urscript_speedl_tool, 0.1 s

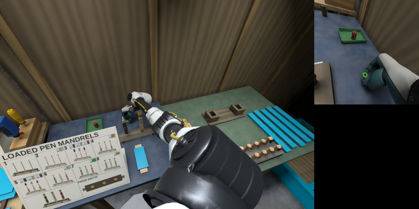R -199 736 582, -12 97 -23, -89 0 45, 6, tips 15 31 125, 15 60 126, 7 44 66, -10 42 59, -22 41 53. Base. Head -58 45. Camera 1552, 0 71 71, 100 0 0

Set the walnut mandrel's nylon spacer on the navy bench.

speedl(in_tool([0.000, 0.000, 0.000, 0.00, 0.00, 0.00]), a=5)
rq_move(255)
set_thumb([-0.002, -0.024, 0.002])
set_index([-0.011, 0.012, 0.001])
set_middle([0.000, 0.000, 0.000])
set_ring([0.000, 0.000, 0.000])
set_little([0.000, 0.000, 0.000])
set_base([0.000, 0.000, 0.00])
set_head([0.00, 0.00])
